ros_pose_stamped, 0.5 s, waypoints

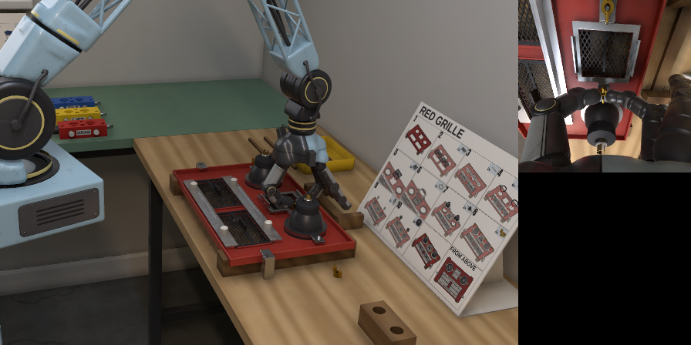R 644 -96 25, 0 0 -100, 95 -30 1, 7, tips 0 -18 158, 30 111 167, 0 12 160, -30 111 168. Camera -332 -1118 728, 59 70 -41, 78 -62 6
pose: {position: {x: 0.6445, y: -0.0956, z: 0.0254}, orientation: {x: 0.806, y: 0.592, z: 0.000, w: 0.003}}
gripper: {position: 0.0066}
thumb: {thumb_x: 0.0000, thumb_y: -0.0181, thumb_z: 0.1578}
index: {index_x: 0.0303, index_y: 0.1110, index_z: 0.1672}
middle: {middle_x: 0.0000, middle_y: 0.0118, middle_z: 0.1598}
ring: {ring_x: -0.0303, ring_y: 0.1113, ring_z: 0.1679}

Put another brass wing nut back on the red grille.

pose: {position: {x: 0.6445, y: -0.0956, z: 0.0242}, orientation: {x: 0.806, y: 0.592, z: 0.001, w: 0.003}}
gripper: {position: 0.0082}
thumb: {thumb_x: 0.0000, thumb_y: -0.0192, thumb_z: 0.1580}
index: {index_x: 0.0303, index_y: 0.1109, index_z: 0.1668}
middle: {middle_x: 0.0000, middle_y: 0.0126, middle_z: 0.1598}
ring: {ring_x: -0.0303, ring_y: 0.1129, ring_z: 0.1674}
